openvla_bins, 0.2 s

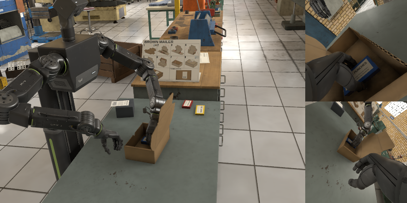R -172 207 1287, 19 93 32, 61 -37 70, 25, tips 12 20 105, 18 58 105, 3 58 105, -11 58 102, -23 60 92. L -6 210 1615, 7 90 43, 35 -42 84, 50, tips 13 -6 105, 17 -68 105, 3 -68 105, -10 -68 103, -23 -64 91. Base. Camera 900, -6 -90 -43

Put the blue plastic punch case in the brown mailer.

128 128 128 128 128 128 79 128 128 128 128 128 128 128 128 128 128 128 128 128 128 128 128 128 128 128 128 128 191 128 132 128 128 123 128 128 123 128 128 122 128 128 121 128 128 128 128
